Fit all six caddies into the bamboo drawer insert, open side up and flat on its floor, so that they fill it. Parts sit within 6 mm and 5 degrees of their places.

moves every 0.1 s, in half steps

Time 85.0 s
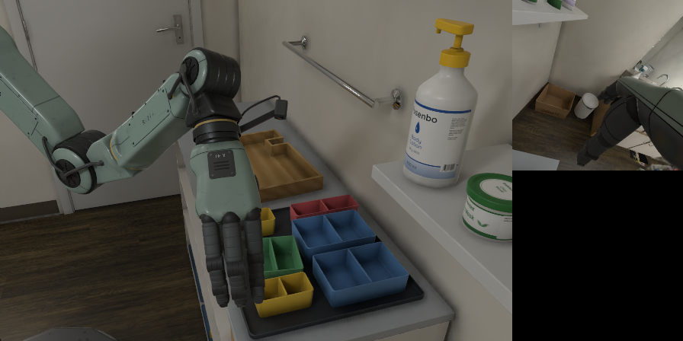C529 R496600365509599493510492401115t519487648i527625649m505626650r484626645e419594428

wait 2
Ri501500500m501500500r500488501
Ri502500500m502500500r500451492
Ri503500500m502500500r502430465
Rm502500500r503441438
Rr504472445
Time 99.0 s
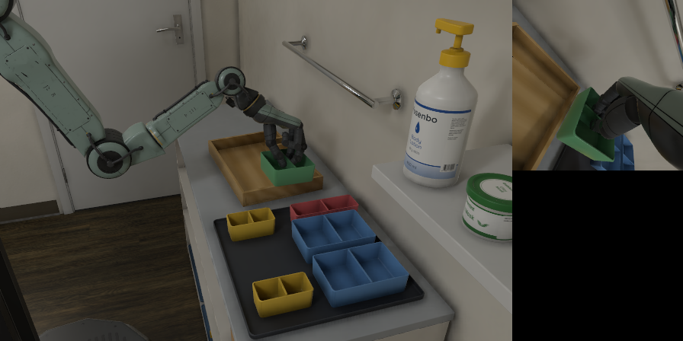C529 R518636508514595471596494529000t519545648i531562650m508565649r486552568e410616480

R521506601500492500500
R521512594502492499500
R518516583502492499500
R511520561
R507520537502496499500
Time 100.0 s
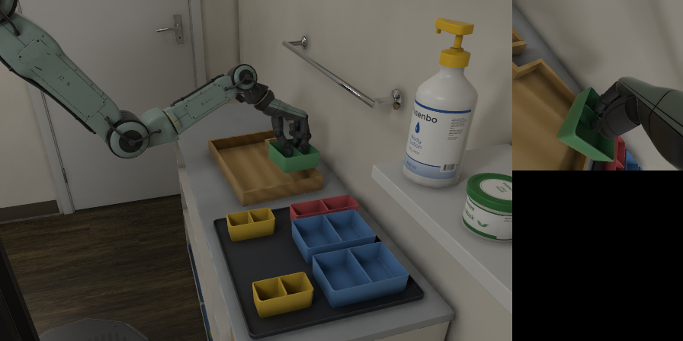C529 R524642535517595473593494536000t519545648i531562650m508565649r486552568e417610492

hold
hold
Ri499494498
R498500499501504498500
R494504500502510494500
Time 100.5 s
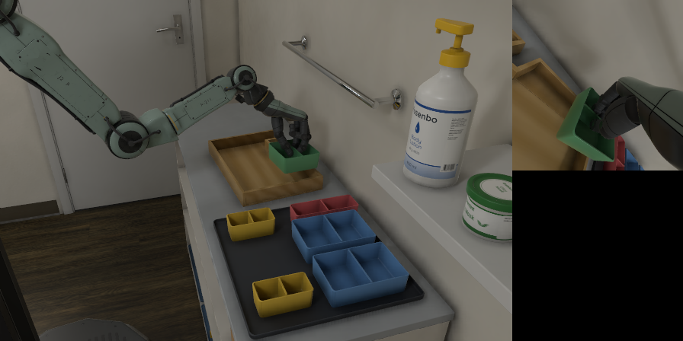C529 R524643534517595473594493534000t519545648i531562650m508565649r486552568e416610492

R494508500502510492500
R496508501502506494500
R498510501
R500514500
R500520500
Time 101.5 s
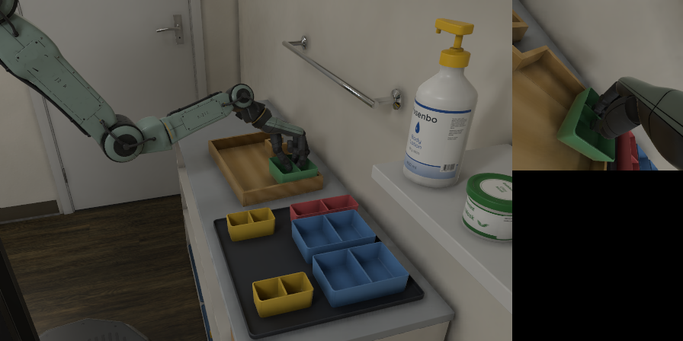C529 R524656534519594473595489530000t519545648i531562650m508565649r486552568e413612491

R505524497
R502512499
R500504500
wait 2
R500500500t501506498i499497499m500497499
Rt501500500i500500501m500499500
R500498500t500499500m500501500
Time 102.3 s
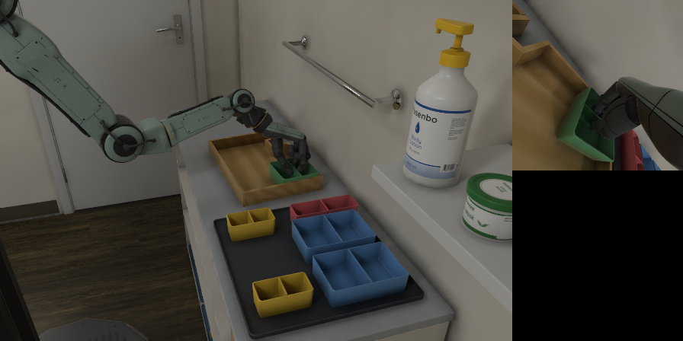C529 R525659534519594473595489530001t519544648i531562651m508565650r486552568e413612490

R500496500i500501500
R500484500t500499500m500501500
R501468498i500502500m500501500
R500450492507500498500t500495500i500506500m500505500r500500501
R503440480516498496500t500492500i500513501m500509500r500498505
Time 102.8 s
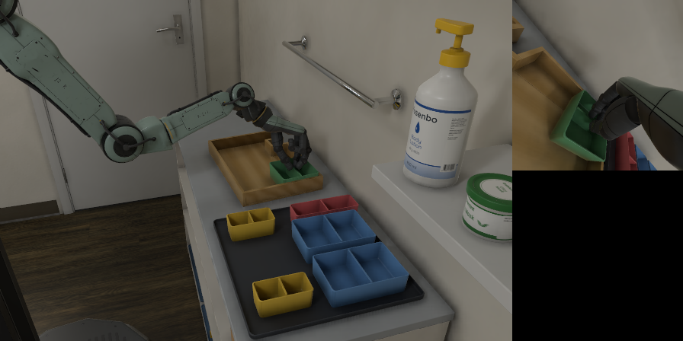C529 R525652533520595475595488530006t519541649i531565651m508567650r486552568e413612490

R511442449520498495500t500494500i500513501r501497508
R519452420520498495500i499506499r501497508
R522468407516498494500t500501500r500499506
R524480401i500499499r500500504
R524490401502500499500
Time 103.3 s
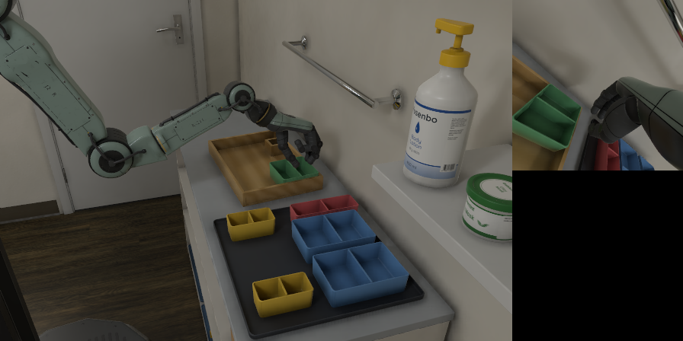C529 R530640513525596490593479529020t519536649i530575650m508575650r487548578e410616478

R525494403499502498500
R526500401496502499500
R526500401496502501500
R525500403493502502500
R525502403489502501500
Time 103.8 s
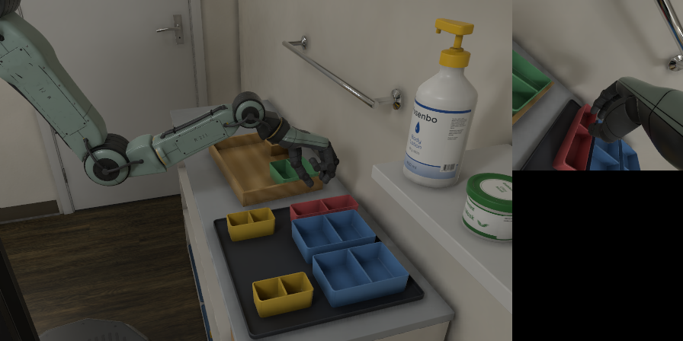C529 R536640488525596488593479529020t519537649i531575650m508575650r487549579e413615469

R525506405486504505500
R526512410482504508500
R522516421479504509500
R517522440481504510500
R511522464486504507500
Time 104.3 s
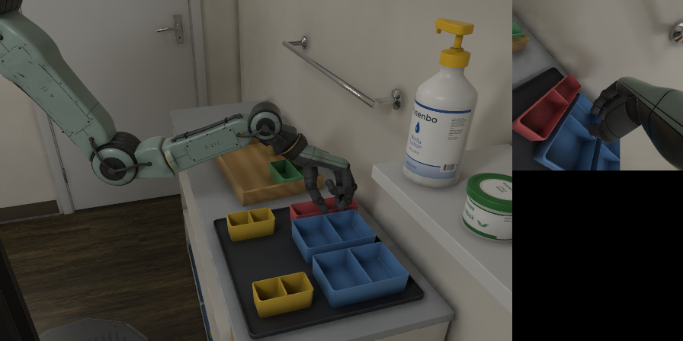C529 R542643463519594472595490529020t519537649i531575650m508575650r487549579e421612464

R504522485491502504500
R501512496
hold
hold
R499512502498500499500
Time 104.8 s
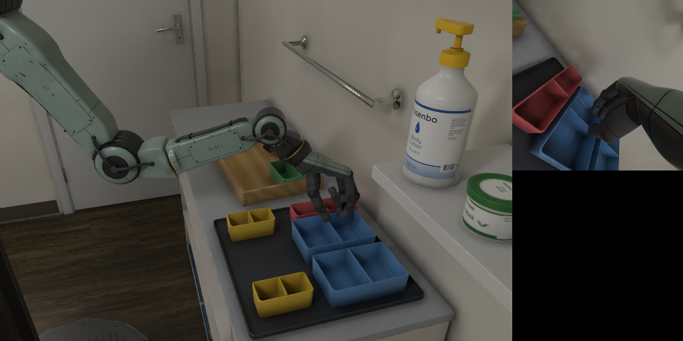C529 R543647459516593467596494528020t519537649i531575650m508575650r487549579e422611464

R499526502
R499532502
R500532500
R500530500500500500500
R500528500
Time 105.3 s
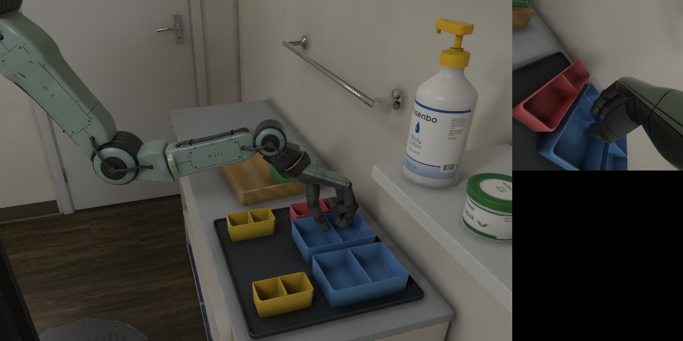C529 R543655459516593466596494528020t519537649i531575650m508575650r487549579e421612465

R500524500
R500520500
R500512500
hold
hold
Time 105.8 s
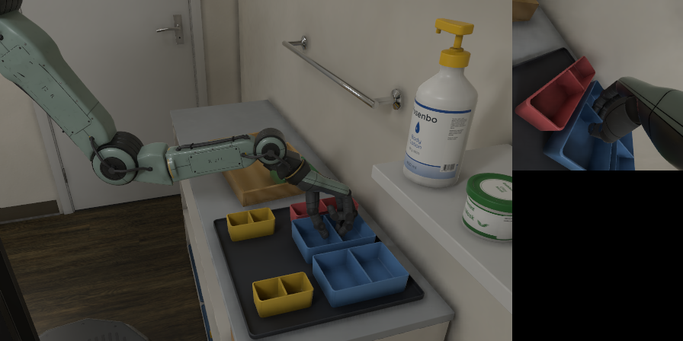C529 R543659460516593466596494528020t519537649i531575650m508575650r487549579e421612465

hold
Rt500503500i500496500m500496500
Rt500505500i500494500m500495500
Ri500494500m500495500
Rt500505500i500494500m500495500
Rt500504500i500494500m500495500
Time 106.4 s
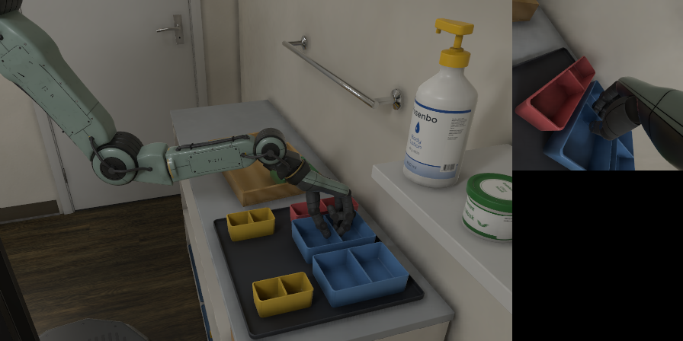C529 R543659460516593466596494528007t519543649i531568650m508568650r487549579e421612465

Rt500504500i500494500m500495500
Rt500505500i500495500m500495500
Rt500501500i499498499m500498500
Rt501505498i499496498m500498498
Rt501510496i498494497m499496497r500500497
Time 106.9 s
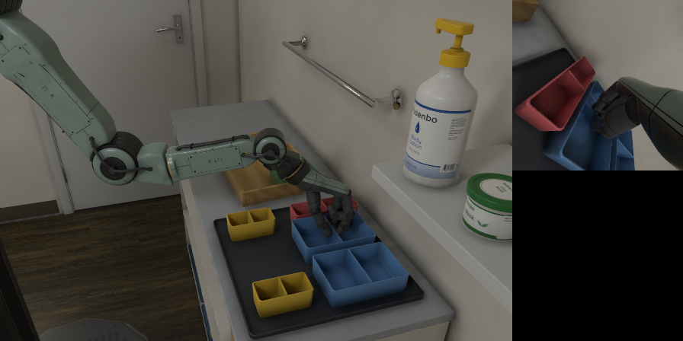C529 R543659460516593466596494528001t519545649i531564650m509565650r487549579e421612465

Rt502513495i498493497m499494496
Rm499495498r500500496
R500490500r500500497
R500474500i499493498m500495498r500500497
R499456502r500500497
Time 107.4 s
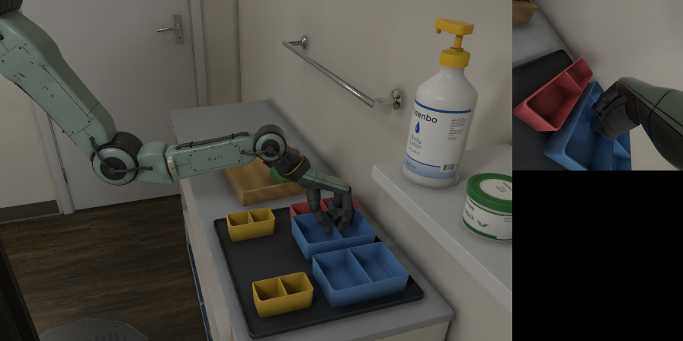C529 R543657459516593466596494528000t519546648i531564650m508565650r487549574e421612464

R499440502t501511497r500501497
R494432509500494500500r500501497
R484430521499484502500
R474440535499474502500t501512496r500501497
R465460549500468500500
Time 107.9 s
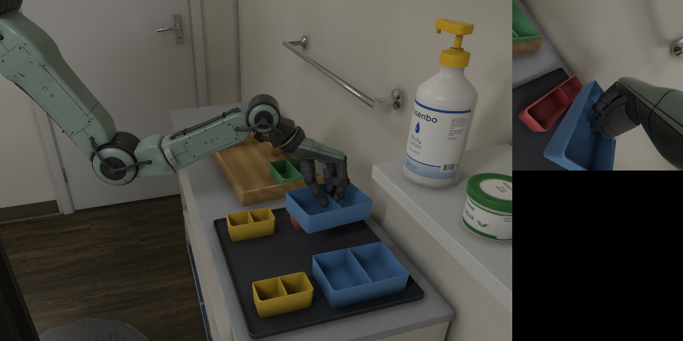C529 R539639465521593469591494542000t519546648i531563650m509565650r487550569e420612465

R459480555500466500500
R458488557499464502500m499494497r499501499
R459492555499464502500
R462496552501464502500
R462498550501462502500
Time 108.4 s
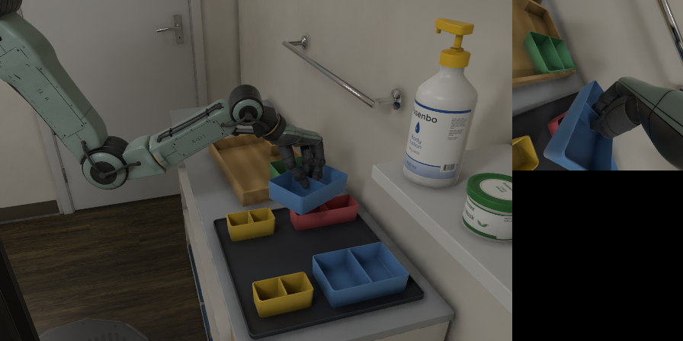C529 R528636481530593477571494570000t519546648i531563650m508565650r486551568e414615466

R463498548501462502500
R465498549502464501500
R465500549502464501500
R465502549499462502500
R465502549499462502500
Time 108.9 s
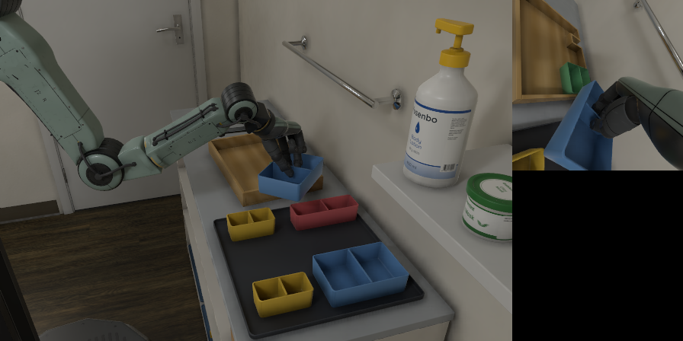C529 R519636495536593488542495590000t519546648i531563650m508565650r486551568e411617466

R465500547501464502500
R465500547501464502500
R465500549502464501500
R465502549502464501500
R464504551499462502500
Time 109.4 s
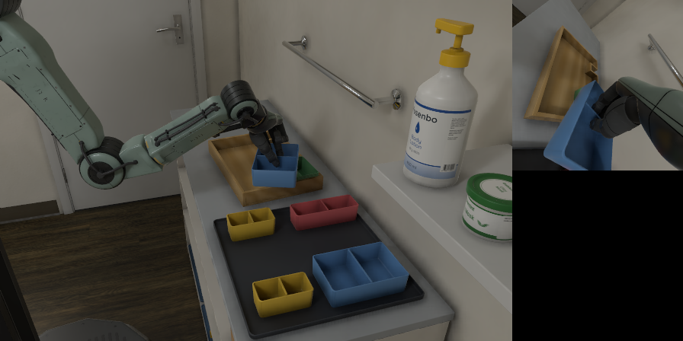C529 R509636509538593502509495599000t519546648i531563650m508565650r486551568e411617468

R464504551499462502500
R462506552499464502500
R461506554501464502500
R461508556501466502500
R463512555500468500500
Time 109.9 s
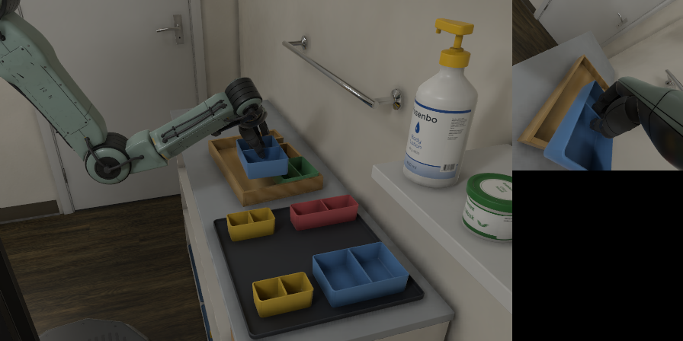C529 R500638523535593513478495598000t519546648i531563650m508565650r486551568e413616472

R468516545500472500500
R477520531501480502500
R487518517502490501500
R494512507500496500500
R498506501
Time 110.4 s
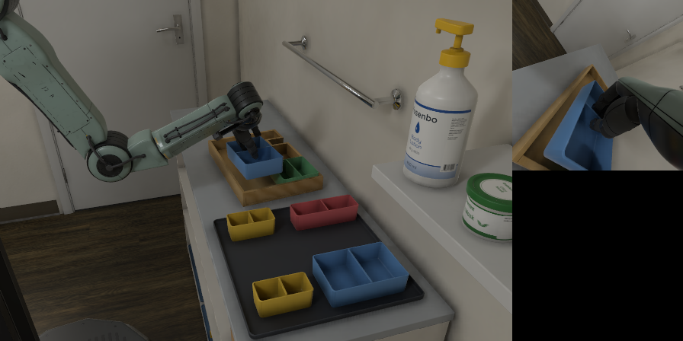C529 R494643531532593518463495593000t519546648i531563650m508565650r486551568e412616474

hold
hold
hold
R499506498505504503500
R497514495509506504500
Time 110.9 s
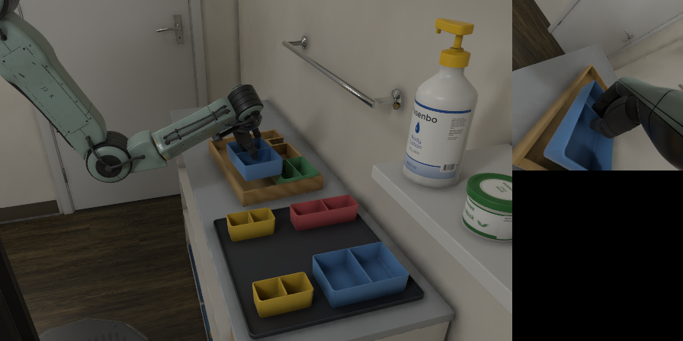C529 R494644531531593520465492593000t519546648i531563650m508565650r486551568e412616474

R497518497505504503500
R499518498
R500522500
R500528500
R498536499
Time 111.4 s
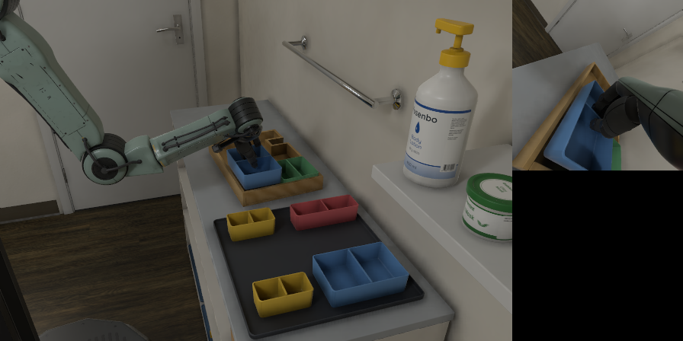C529 R494650531530593520466490594000t519546648i531563650m508565650r486551568e410617473

R499540498
R500536494
R500528494
R499518496
R499508498
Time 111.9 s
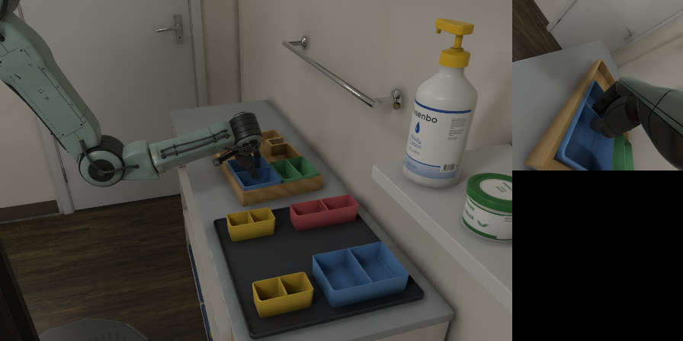C529 R494659529530593521466490593000t519546648i531563650m508565650r486551568e408617472

hold
R500502500
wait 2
Rt501506498i499497499m500497499
Rt500499500i500499500m500499500
R500500500i500501500m500501500
R500496500
R500486500t500499500i500501500m500501500
R501470498i500501500m500501500
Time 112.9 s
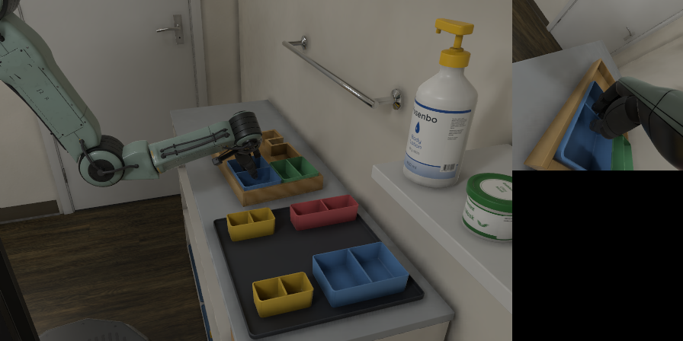C529 R493658529530593520466491594003t519544649i531565650m508566650r486551568e408617472

R502450492499506502500t500495500i500505500m500505500r500500501
R503436480499514504500t500492500i500513501m500509500r500498505
R509440451498522506500t501494500i499511499r500499506
R513454425498528506500i499505499m500504500r501499506
R515470411501532504500r501499506
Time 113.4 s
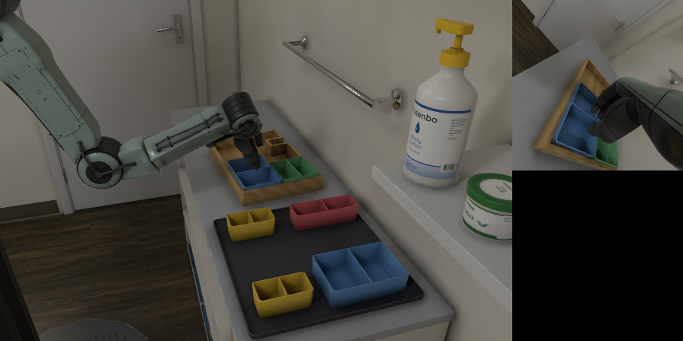C529 R495643519530594515482490598020t519537649i531576650m508575650r486550574e408618469

R514482405501534502500i500499500r500499505
R514490406501534502500r500499504
R513496410503534503500
R512500412503536503500
R514500413502536501500
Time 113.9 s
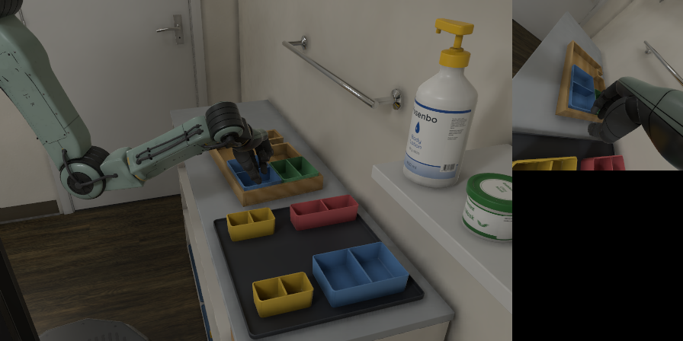C529 R499640493531595508515487598020t520536649i531576650m508575650r487548579e402620462

R514502415502536501500
R513500417504536501500
R511502418504534501500
R513502419502534501500
R513500419502536501500
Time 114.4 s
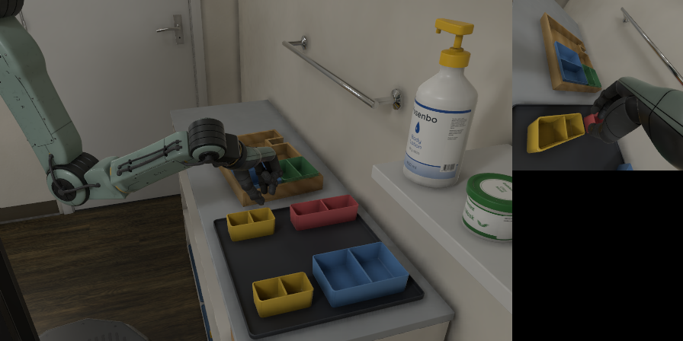C529 R502640472532595502543483589020t520536649i531576650m508575650r487548579e397621458

R513500419504536501500
R513500417502534501500
R513502417502534501500
R514500415502536501500
R514500413499536502500
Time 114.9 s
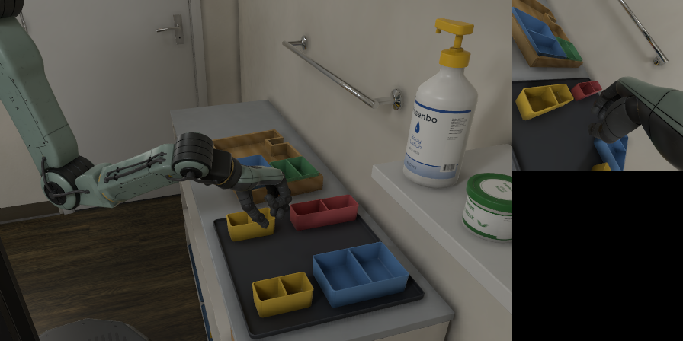C529 R506640445530595495573481566020t520536649i531576650m508575650r487548579e395621454

R515502411497536503500
R517504411497534503500
R517508411494534507500
R516510413492532508500
R515514425489528510500
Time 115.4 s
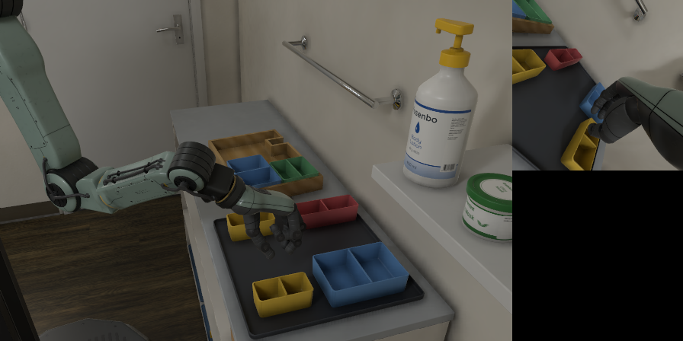C529 R510642420521596484591487539020t520536649i531576650m508575650r487548579e400620449

R511520441487522509500
R507522465490514506500
R504522485493506502500
R503514497496502501500
hold
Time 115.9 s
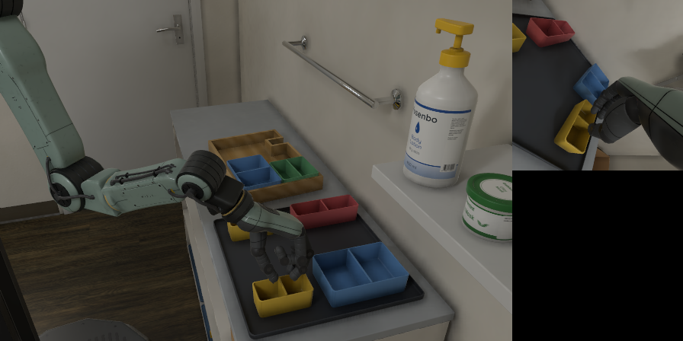C529 R511647410513596475596494528020t520536649i531576650m508575650r487548579e402619448

R500500500
hold
R500502500
R499516502
R501530502498500499500
R501536502
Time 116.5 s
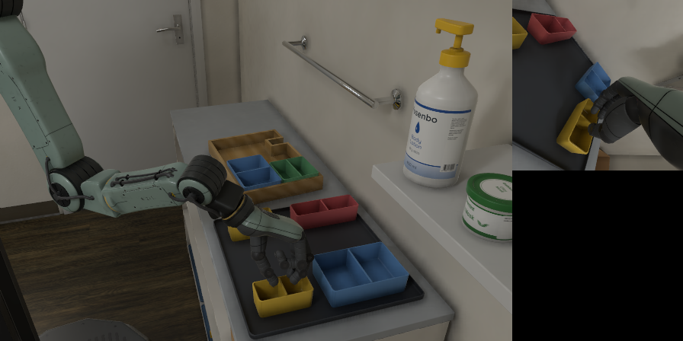C529 R511651411514596474596494528020t520536649i531576650m508575650r487548579e401619449

R500536500
R500534500
R500528500
R500514500
hold
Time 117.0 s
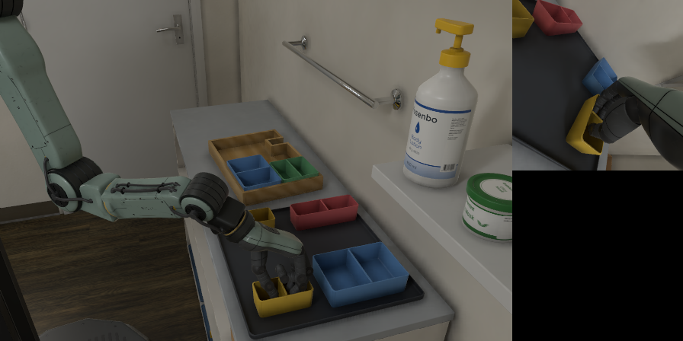C529 R511659411514596474596494528020t520536649i531575650m508575650r487548579e400620449

hold
Rt500501500i500498500m500498500
R500500500t500505500i500495500m500495500
Rm500495500
Rt500504500i500495500m500495500
Rt500504500i500495500m500495500
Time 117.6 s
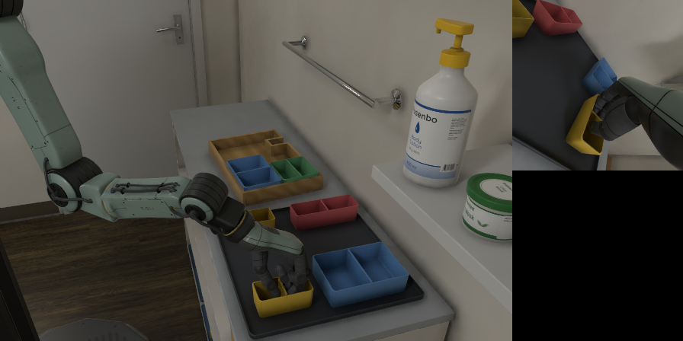C529 R511659411514596474596494528009t520541649i531570650m508569650r487548579e400620449

Rt500504500i500495500m500495500
Rt500504500i500494500m500494500
Rt500504500i500494500m500495500
Rt500501499i500499499m500499499
Rt500506498i499498499m499497498r500500499
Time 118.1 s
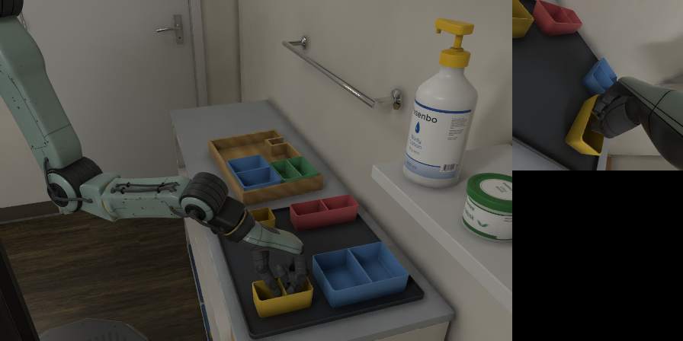C529 R512659411514596474596494528001t520544649i531564651m508564651r487548579e400620449

Rt501511496i499497498m499496497r500500496
Rt501513496i499495498m499494497
R500496500r500500496
R500484500i499494498m500494497r500500497
R500468500r500500497
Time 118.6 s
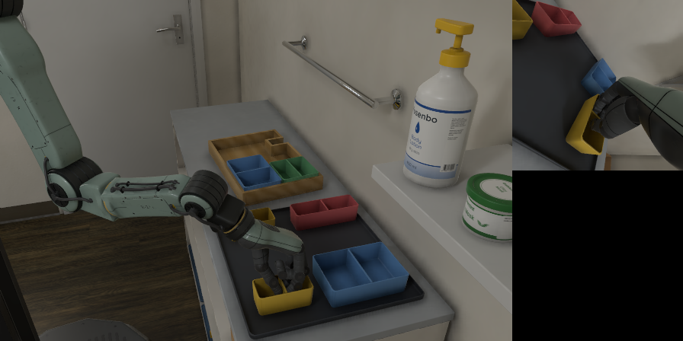C529 R511656411514596474596494528000t520546648i531564650m508564650r487549574e400620449

R500452500r500501497
R499440504
R501430519500494500500r500501497
R503428538500486500500
R501446566499480502500r500501497
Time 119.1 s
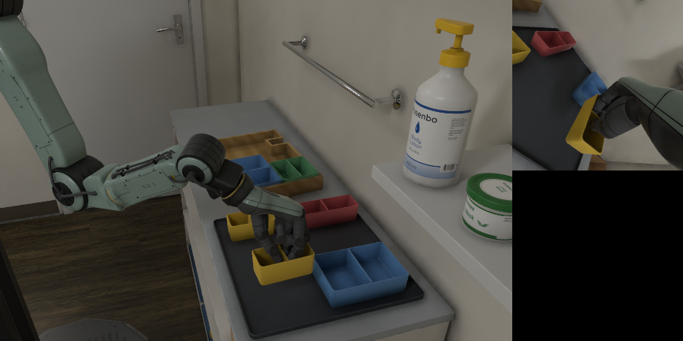C529 R512639416516595475593493535000t520546648i531564650m508564650r487550570e403618448

R504466590501476502500
R505482600502472501500
R505490600500470500500r500501499
R505496600500470500500
R504498602502468501500
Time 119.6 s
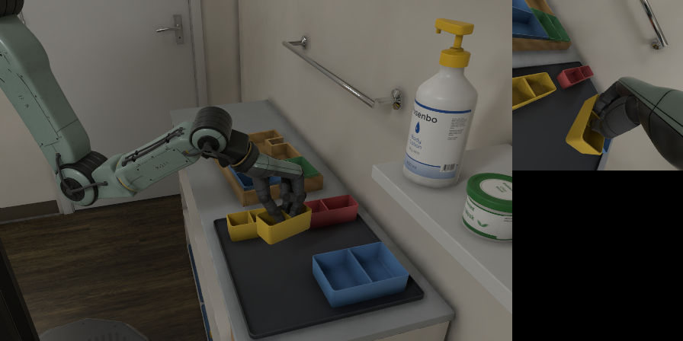C529 R513635444522595479581494559000t520546648i531564650m508564650r487551567e404619454

R503498602502466501500
R505498600502466501500
R505500600502466501500
R504502602502464501500
R505500600502464501500
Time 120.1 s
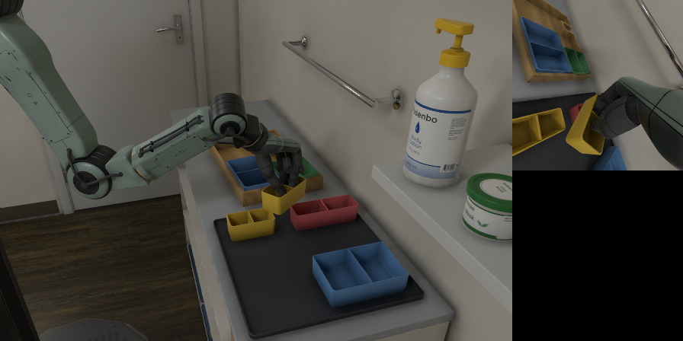C529 R515635473527596488557495582000t520546648i531564650m508564650r487551567e408618459

R505500600502464501500
R503500600502464501500
R505500599502466501500
R505500599502466501500
R505498599502464501500
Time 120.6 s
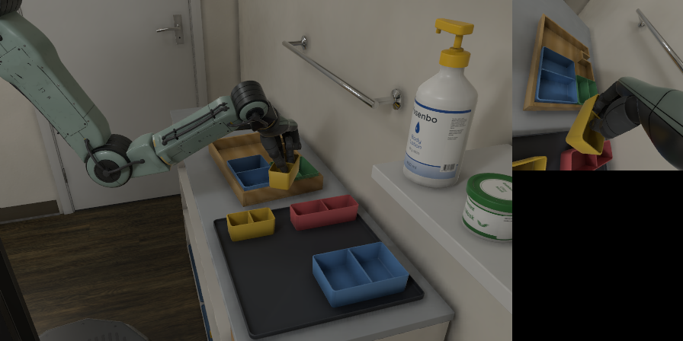C529 R516635501529596497526495596000t520546648i531564650m508564650r487551567e416614466

R505498599502464501500
R505500600502466501500
R505500600500468500500
R505498599501468498500
R505500599502468499500
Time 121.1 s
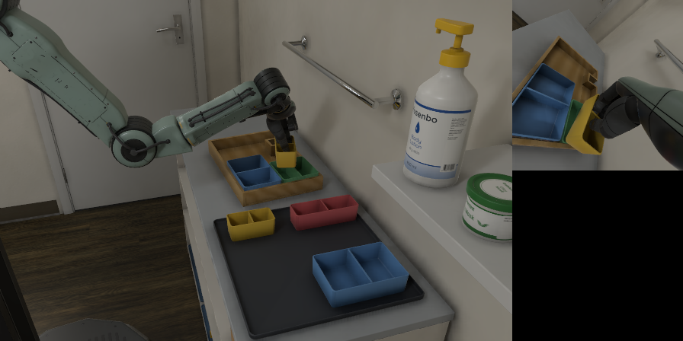C529 R518636529528596506494495600000t520546648i531564650m508564650r487551567e427607476

R505502600502470501500
R507504599502470501500
R508506597502472501500
R506510590502476499500
R504514580501480498500
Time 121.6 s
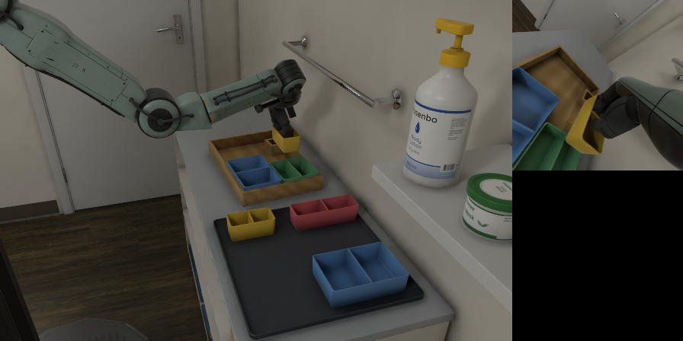C529 R519638556525596514468495595000t520546648i531564650m508564650r487551567e439595489

R504518557500486500500
R502520533502492501500
R501518513
R501510502
R501504498501500498500
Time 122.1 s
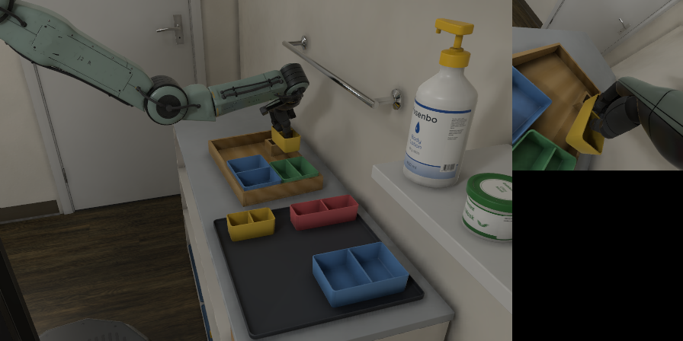C529 R520642563524596516463494593000t520546648i531564650m508564650r487551567e443588494

hold
hold
R502508499501500502500
R503516497501498502500
R501518496
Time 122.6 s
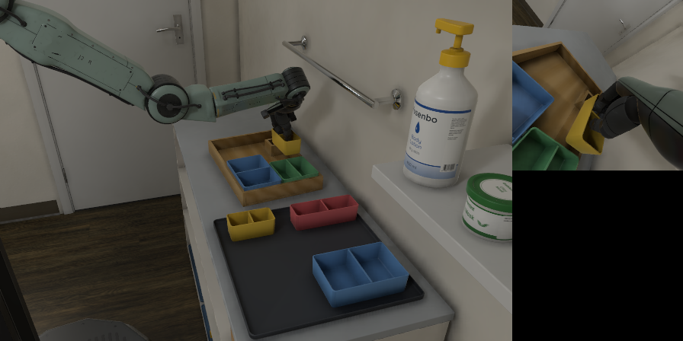C529 R520645563523596516462493592000t520546648i531564650m508564650r487551567e444588494

R499518498
R498524499
R500528500
R502536501
R502540501
